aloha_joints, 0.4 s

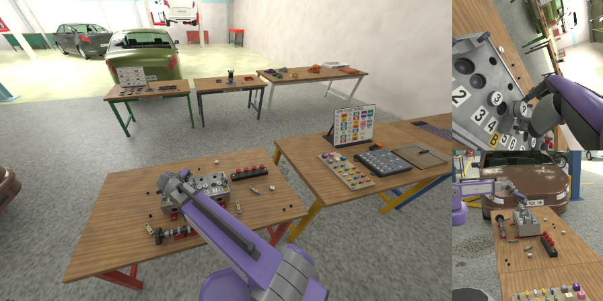R joints -35 85 55 -43 -70 36, 600 228 185, 0 -45 -89, 100 0 0, 7, tips 15 27 122, 23 65 123, 7 33 70, -8 28 64, -17 31 57. Torso joints 697. Base. Camera 37 152 905, 72 -18 -66, -25 -97 0
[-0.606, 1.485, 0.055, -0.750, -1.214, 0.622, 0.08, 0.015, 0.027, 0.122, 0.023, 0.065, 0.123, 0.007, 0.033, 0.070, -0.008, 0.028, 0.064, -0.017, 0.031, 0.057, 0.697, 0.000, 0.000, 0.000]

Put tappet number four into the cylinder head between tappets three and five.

[-0.602, 1.474, 0.056, -0.750, -1.201, 0.622, 0.00, 0.018, 0.040, 0.118, 0.017, 0.053, 0.120, 0.007, 0.032, 0.069, -0.008, 0.028, 0.062, -0.016, 0.031, 0.057, 0.697, 0.000, 0.000, 0.000]
